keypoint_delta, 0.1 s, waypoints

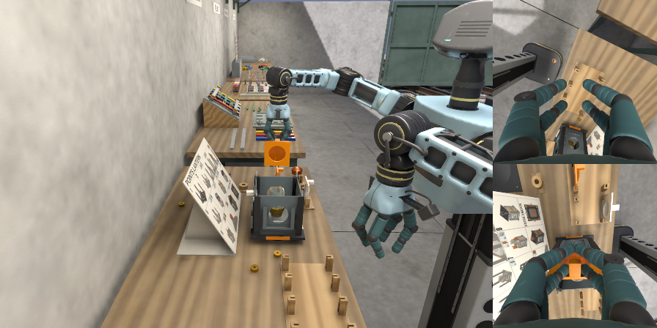R 112 373 1119, 1 100 6, 100 -1 -9, 0, tips 19 -7 130, 19 6 130, -19 15 132, -19 -15 132. L 256 380 508, 0 100 0, -94 0 -35, 22, tips 19 19 131, 19 -19 131, -19 -19 131, -19 19 131. Base. Camera 676, 0 39 92, 100 0 0

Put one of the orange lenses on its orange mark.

R497543494493499496502499499t500502499i500498499m500493498r500507498 L501500501495499499504499501t500500500i500500500m500500500r500501500 B500501500
